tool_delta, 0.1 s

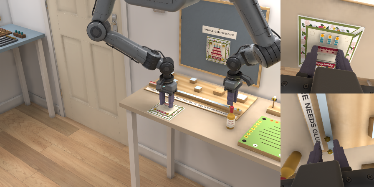R 408 893 1501, 0 100 0, 62 0 79, 27. L 97 927 1559, 0 100 0, 77 0 -63, 41. Base. Camera 963, -2 48 87, 100 4 0

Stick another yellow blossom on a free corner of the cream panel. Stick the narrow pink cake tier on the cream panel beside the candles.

R500500514500500500500 L499501513500500500496
